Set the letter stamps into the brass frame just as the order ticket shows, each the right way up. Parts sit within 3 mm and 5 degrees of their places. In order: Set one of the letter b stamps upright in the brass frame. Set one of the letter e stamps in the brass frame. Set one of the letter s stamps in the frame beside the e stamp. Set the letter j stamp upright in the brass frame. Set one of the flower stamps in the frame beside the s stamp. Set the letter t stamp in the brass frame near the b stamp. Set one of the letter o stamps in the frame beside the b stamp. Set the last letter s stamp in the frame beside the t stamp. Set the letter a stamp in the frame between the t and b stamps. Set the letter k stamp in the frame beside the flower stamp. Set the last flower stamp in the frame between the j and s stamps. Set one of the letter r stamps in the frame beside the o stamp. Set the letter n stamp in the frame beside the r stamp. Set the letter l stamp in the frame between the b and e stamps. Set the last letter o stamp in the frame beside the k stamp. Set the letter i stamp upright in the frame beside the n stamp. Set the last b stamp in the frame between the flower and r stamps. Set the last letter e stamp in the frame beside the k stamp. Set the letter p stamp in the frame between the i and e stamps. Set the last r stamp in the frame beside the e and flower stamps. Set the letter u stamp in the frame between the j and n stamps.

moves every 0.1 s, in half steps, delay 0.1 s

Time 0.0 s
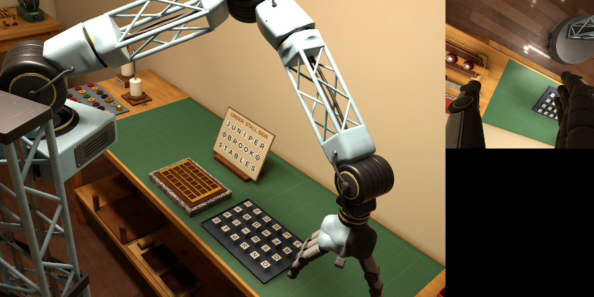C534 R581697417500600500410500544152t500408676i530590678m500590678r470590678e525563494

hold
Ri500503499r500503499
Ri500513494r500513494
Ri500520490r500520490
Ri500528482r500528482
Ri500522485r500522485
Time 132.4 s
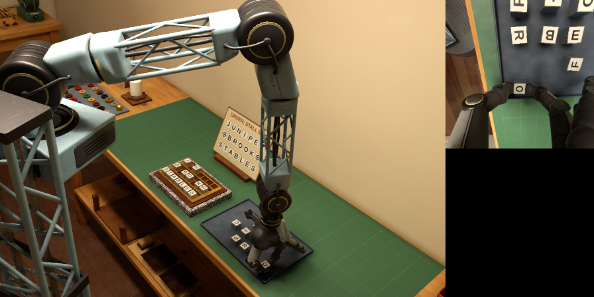C534 R554763485503600502581496558021t500476676i530619662m500520678r470619662e532580479

R499494502t500505499i500495503r500493505
R499484502
R498468504i500495503r500496503
R497454507i500496503
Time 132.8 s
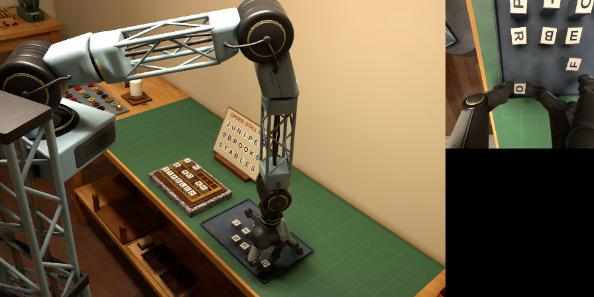C534 R554760486503600502581496558020t500477676i530614665m500520678r470612667e532577480

R484446526
R466444550500498500500
R451450578
R437462599500498500500
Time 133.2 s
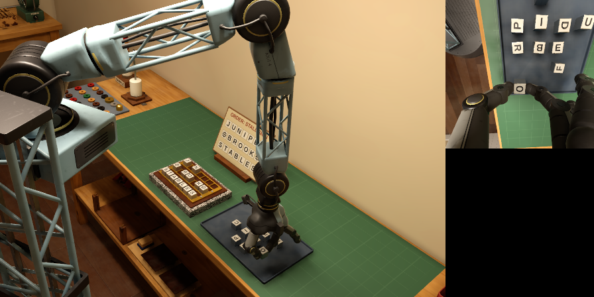C534 R548748496504600502581495559020t500477676i530611668m500520678r470611668e527565489

R430478609
R429492610499498502500
R426500611499498502500
R426500611
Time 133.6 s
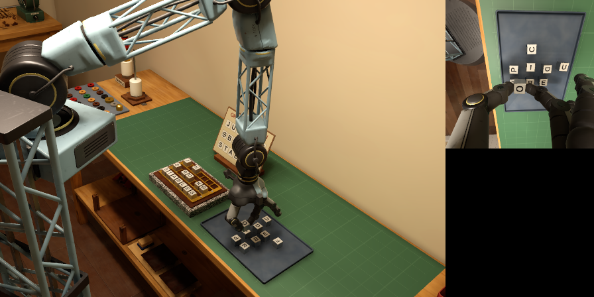C534 R534746517504600502580496560020t500477676i530611668m500520678r470611668e519561513

R426500611500496500500
R427500611
R428500612
R428500612502498501500
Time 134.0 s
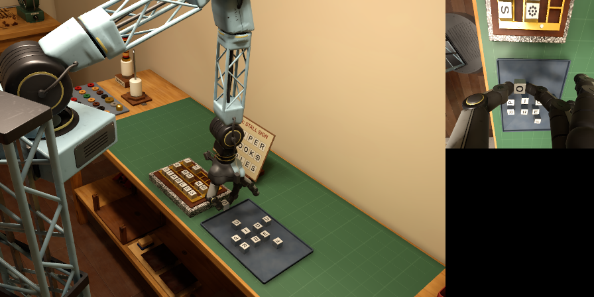C534 R518746541504600502579496561020t500477676i530611668m500520678r470611668e506561536

R427504610
R428506608500498500500
R435506602500496500500
R445506587
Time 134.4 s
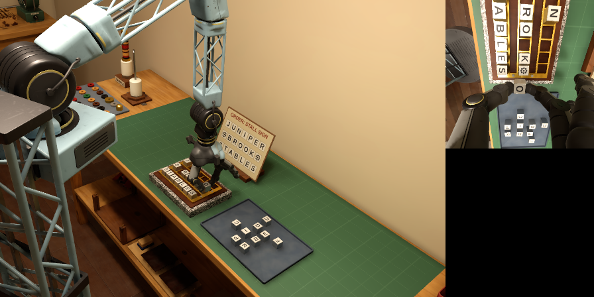C534 R503747565503600503578496562020t500477676i530611668m500520678r470611668e490563556

R462506559
R479504532
R491502514
hold
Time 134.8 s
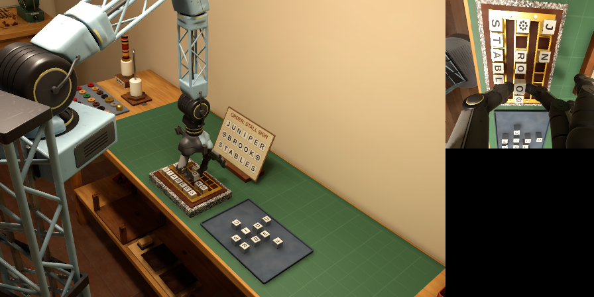C534 R495748577503600503577496563020t500477676i530611668m500520678r470611668e483564563

hold
R500498500
hold
hold
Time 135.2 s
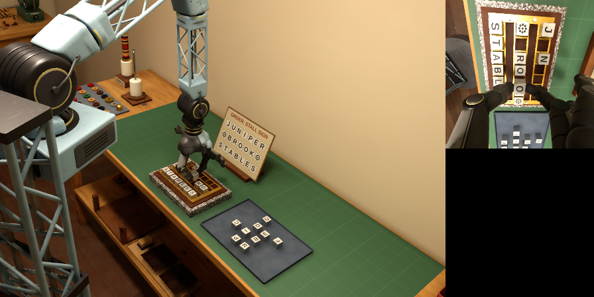C534 R495748577503600503577496563020t500477676i530611668m500520678r470611668e483564563

R500512500
R500524500
R500528500
R501524498
R501520498
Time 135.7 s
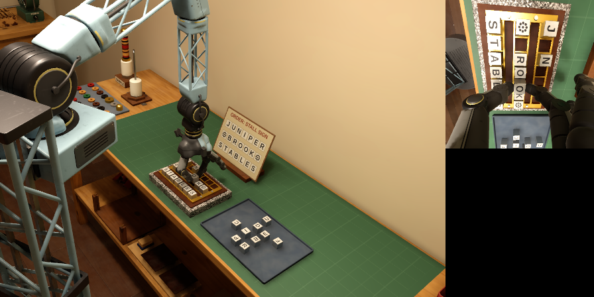C534 R495753577503600503577496563020t500477676i530611668m500520678r470611668e484569564

R500518500
hold
R500502500
hold
